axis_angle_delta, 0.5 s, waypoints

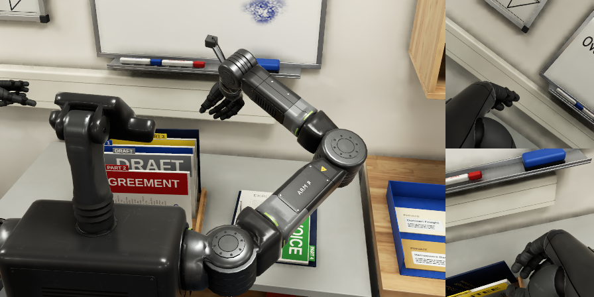R 562 -123 1212, 14 65 -74, 85 -46 -24, 15, tips 15 32 124, 21 62 125, 4 62 125, -13 63 122, -27 65 109. L 528 341 1251, 50 -81 -30, -85 -52 -1, 96, tips 15 12 123, 21 -106 124, 4 -106 125, -13 -107 122, -28 -104 102. Base. Camera -687 -277 1823, 86 8 -50, 9 -100 -1

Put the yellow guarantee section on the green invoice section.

right position: 2.6 15.8 -6.2; rotation: -0.39 -0.53 0.75 35.5; gripper: 1.6; index: 0.0 0.0 0.0; middle: 0.0 0.0 0.0; ring: 0.0 0.0 0.0; little: 0.0 0.1 0.0
left position: 0.0 0.1 0.0
base: 0.0 0.0 0.0
